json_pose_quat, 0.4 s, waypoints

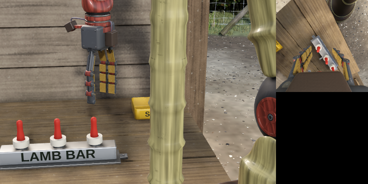R 550 354 213, 1 0 -100, -94 35 0, 80. Camera -577 209 604, 94 4 -33, 4 -100 0
{"arm": {"position": [0.550, 0.354, 0.213], "rotation": [0.002, -0.568, 0.823, -0.001], "gripper": 0.080}}

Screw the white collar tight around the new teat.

{"arm": {"position": [0.545, 0.351, 0.216], "rotation": [-0.002, -0.569, 0.823, -0.001]}}
